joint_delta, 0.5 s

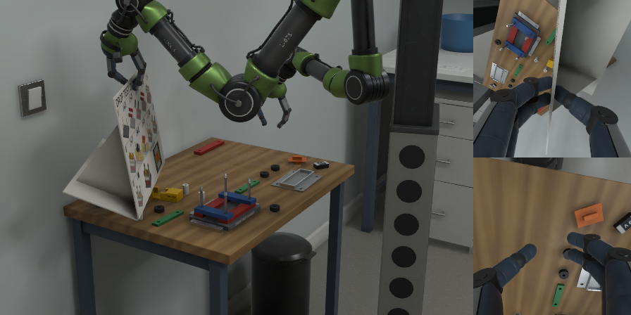R joints 43 -18 118 26 -69 138, 347 -405 137, 0 1 -100, -100 6 0, 38, tips 0 -28 145, 12 27 146, -12 27 146. L joints 6 27 111 11 -106 -162, 585 207 402, -11 -32 -94, 97 18 -17, 0, tips 0 8 145, 12 -6 146, -12 -6 146. Torso joints 816. Base. Camera -131 1892 848, 24 -91 -34, -97 -25 0

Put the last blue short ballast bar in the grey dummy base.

R500501498498500500499t500501500i500500500m500500500 L499500501499499500500t500474485i500524486m500524487 B500500472
